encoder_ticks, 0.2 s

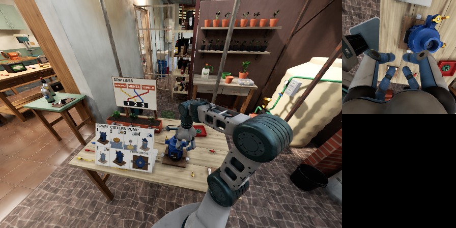R joints 58 -70 -10 121 0 69 76, 413 -86 239, 0 0 -100, 44 -90 0, 34, tips 0 -27 157, 26 0 157, 0 26 158, -27 0 157. Torso joints 574. Base. Camera 23 134 783, 77 -27 -58, -33 -94 0
2711,1255,1936,3425,2043,2829,2913,34,0,-27,157,26,0,157,0,26,158,-27,0,157,574,0,0,2048

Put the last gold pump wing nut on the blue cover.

2776,1207,1904,3529,2048,2761,2897,34,0,-27,157,26,0,158,0,26,158,-27,0,157,574,0,0,2048
